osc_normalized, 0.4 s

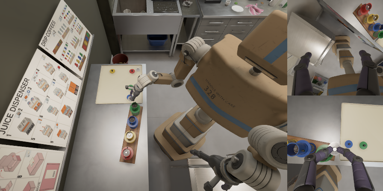R 352 -439 224, 34 -26 -90, -60 -80 1, 9, tips 0 -14 146, 0 11 146. L 383 143 559, 0 0 -100, 0 -100 0, 126, tips 0 75 146, 0 -74 147. Base. Camera 567 -12 1134, -29 -36 -89, -79 62 0

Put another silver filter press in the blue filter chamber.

[0.316, 0.461, -0.008, 0.001, 0.001, 0.321, 1.00, 0.000, 0.000, 0.000, 0.000, 0.000, 0.000, 0.001, 0.002, 0.000, 0.000, 0.000, 0.000, -1.00, 0.000, 0.000, 0.000, 0.000, 0.000, 0.000, 0.000, 0.000, 0.000]
